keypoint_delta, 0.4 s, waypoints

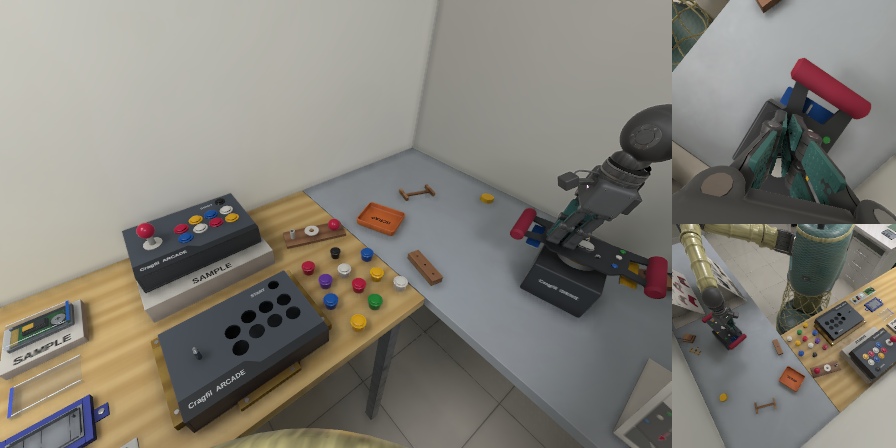R 477 423 456, -11 99 6, 45 0 89, 6. Base. Camera 575, 0 65 76, 100 0 0

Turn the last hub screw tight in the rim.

R501499502493500506514500507 B500500500
